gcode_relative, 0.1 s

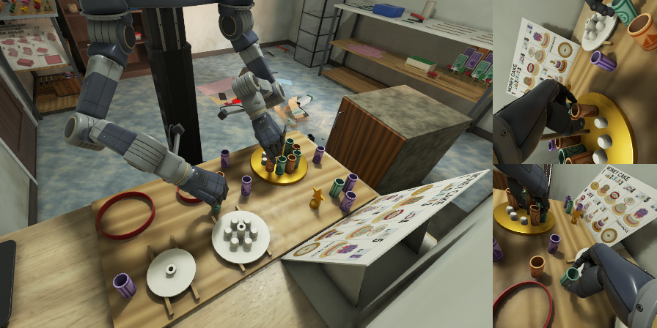R 550 -116 81, -17 20 -97, 64 76 4, 13, tips 15 27 124, 15 64 125, 7 44 72, -10 41 64, -21 39 58. L 497 116 89, 14 35 -93, -96 27 -4, 21, tips 15 -22 124, 15 -72 125, 6 -44 68, -10 -41 59, -22 -40 54. Base. Camera 946 -282 607, -60 40 -69, 52 85 5

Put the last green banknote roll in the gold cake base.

T1 G91 G1 X-2.5 Y6.9 Z13.0 A0.0 B0.0 C0.3 S0.0
T1 M100 (index) 0.2 -1.3 -0.5
T1 M100 (middle) 0.1 0.2 -1.7
T1 M100 (ring) 0.0 0.0 -1.8
T2 G91 G1 X1.5 Y0.8 Z5.9 A-0.2 B0.0 C0.2 S21.1
T2 M100 (middle) 0.0 -0.2 1.2
